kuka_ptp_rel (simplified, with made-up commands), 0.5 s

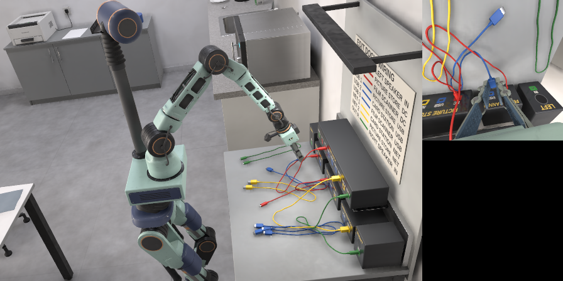R joints -22 42 -6 106 14 10 -6, 595 169 84, 38 9 -92, -20 98 2, 17. Torso joints 398. Base. Camera 313 -1231 1160, -6 83 -55, 99 -2 -13

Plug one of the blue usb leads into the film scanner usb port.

PTP_REL {A1 -5.50, A2 6.52, A3 -7.12, A4 -7.10, A5 3.62, A6 2.46, A7 9.21}
GRIP(0.0)
